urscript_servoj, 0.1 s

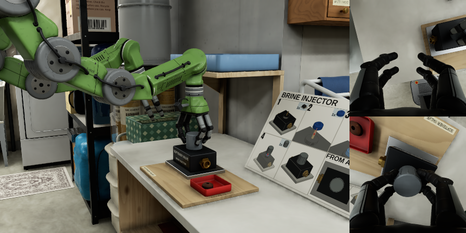R joints -18 31 22 54 130 134 33, 605 -31 113, 1 1 -100, -42 91 0, 35, tips 19 -25 146, 18 26 146, -18 25 146, -18 -26 146. L joints -5 -29 78 67 142 115 -136, 538 159 175, 39 -4 -92, -21 -98 -5, 42, tips 19 29 146, 18 -29 146, -18 -29 146, -18 29 146. Torso joints 744. Base. Camera 108 -1000 403, 39 90 -19, 92 -40 -1
servoj([-0.3075, 0.5404, 0.3826, 0.9374, 2.2728, 2.3442, 0.5744]) # right
rq_move(184) # right
set_thumb([0.019, -0.025, 0.146]) # right
set_index([0.018, 0.026, 0.146]) # right
set_middle([-0.018, 0.025, 0.146]) # right
set_ring([-0.018, -0.026, 0.146]) # right
servoj([-0.0840, -0.5024, 1.3667, 1.1779, 2.4775, 2.0098, -2.3705]) # left
rq_move(171) # left
set_thumb([0.019, 0.029, 0.146]) # left
set_index([0.018, -0.029, 0.146]) # left
set_middle([-0.018, -0.029, 0.146]) # left
set_ring([-0.018, 0.029, 0.146]) # left
set_torso([0.744])
set_base([0.000, 0.000, 0.0000])

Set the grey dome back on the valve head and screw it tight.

servoj([-0.3065, 0.5720, 0.3233, 0.9732, 2.2541, 2.3739, 1.0194]) # right
rq_move(214) # right
set_thumb([0.018, -0.001, 0.136]) # right
set_index([0.018, -0.010, 0.130]) # right
set_middle([-0.018, -0.010, 0.130]) # right
set_ring([-0.018, 0.010, 0.129]) # right
servoj([-0.0842, -0.5033, 1.3667, 1.1787, 2.4776, 2.0097, -2.3703]) # left
set_base([0.000, 0.000, 0.0004])
